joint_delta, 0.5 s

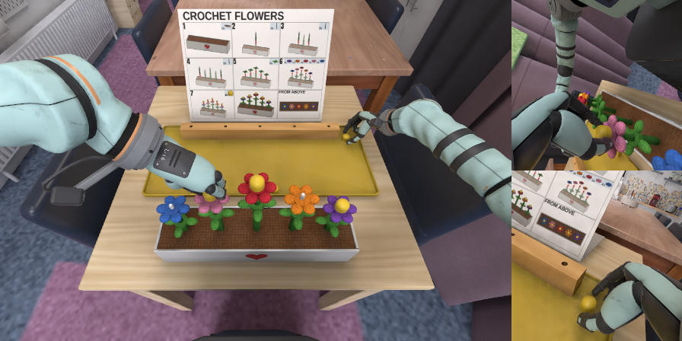R joints 59 52 -40 65 91 -51 33, 691 -274 751, -1 42 -91, 100 1 -1, 18, tips 13 18 104, 13 61 105, 6 36 62. L joints 92 75 -63 135 121 -56 -16, 385 70 944, 23 -11 -97, 26 96 -5, 8, tips 13 -24 104, 13 -54 105, 6 -38 55. Torso joints 153. Base. Head 0 40. Camera 206 0 1253, 58 0 -81, 0 -100 0

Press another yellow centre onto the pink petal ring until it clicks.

R501494499493497504496501t500499500i500501500m500500500 L487497495500484506496492t502494499i501505499m500500500
